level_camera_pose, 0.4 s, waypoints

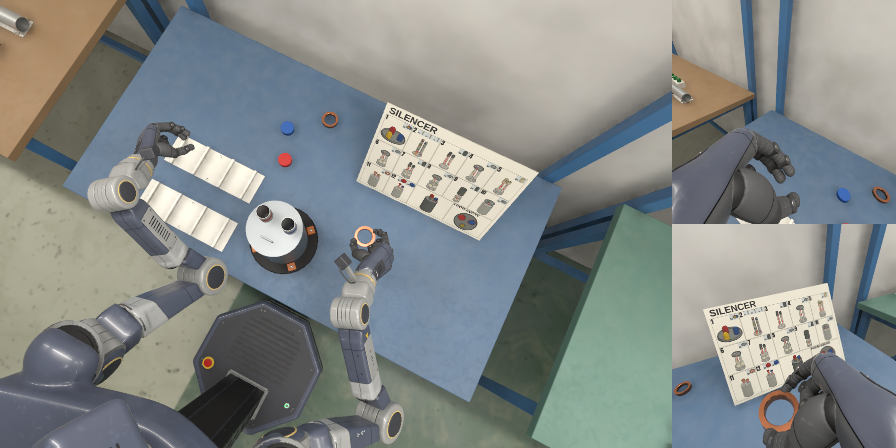R 82 1026 153, -26 76 60, 92 -1 40, 28, tips 16 17 124, 16 76 125, 6 45 62, -10 42 56, -22 42 51. L -346 926 367, 57 77 30, 46 0 -89, 17, tips 15 -31 125, 23 -63 125, 6 -63 125, -10 -40 66, -22 -39 59. Base. Camera 1260, 1 98 18, 100 -1 0
R521756288474576560592499540028t500500500i500500500m500500500r500500500l500500500 L413731342557577530546500411017t500500500i500500500m500500500r500500500l500500500 B500500500

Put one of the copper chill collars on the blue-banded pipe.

R488741296461575553580500560013t503530492i503472492
